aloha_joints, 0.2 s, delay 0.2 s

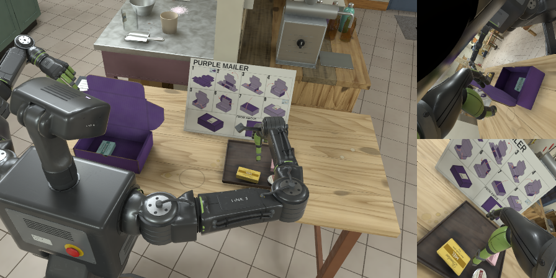R joints 90 65 -95 85 88 -49 5, 570 -380 100, -1 0 -100, 96 27 -1, 96, tips 15 -12 123, 24 106 124, 7 107 125, -10 40 66, -22 39 60. L joints 80 47 -57 42 134 -113 -112, 518 325 216, 15 -53 -83, 48 78 -41, 55, tips 15 -12 124, 24 -82 125, 7 -82 125, -10 -40 67, -21 -39 59. Torso joints 364. Base. Camera -393 -429 1051, 69 17 -70, 28 -96 5
[1.397, 0.819, -0.995, 0.732, 2.331, -1.967, -1.952, 0.57, 0.015, -0.012, 0.124, 0.024, -0.082, 0.125, 0.007, -0.082, 0.125, -0.010, -0.040, 0.067, -0.021, -0.039, 0.059, 1.575, 1.140, -1.654, 1.477, 1.528, -0.857, 0.086, 1.00, 0.015, -0.012, 0.123, 0.024, 0.106, 0.124, 0.007, 0.107, 0.125, -0.010, 0.040, 0.066, -0.022, 0.039, 0.060, 0.364, 0.000, 0.000, 0.000]

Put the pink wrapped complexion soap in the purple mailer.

[1.396, 0.820, -0.995, 0.733, 2.332, -1.968, -1.951, 0.57, 0.015, -0.012, 0.124, 0.024, -0.081, 0.125, 0.007, -0.082, 0.126, -0.010, -0.040, 0.067, -0.021, -0.039, 0.059, 1.526, 1.096, -1.614, 1.185, 1.555, -0.846, 0.026, 1.00, 0.016, -0.013, 0.123, 0.024, 0.106, 0.125, 0.007, 0.107, 0.125, -0.010, 0.040, 0.066, -0.021, 0.039, 0.059, 0.364, 0.000, 0.000, 0.000]
